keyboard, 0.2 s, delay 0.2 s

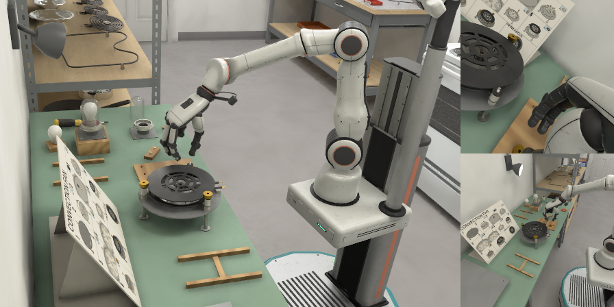R -86 824 1484, 2 100 -2, -89 1 -47, 34, tips 21 39 177, 34 94 178, 9 94 178, -14 57 94, -30 55 85. Base. Camera 919, 4 48 88, 100 -8 0

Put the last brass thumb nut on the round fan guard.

> f11 w1
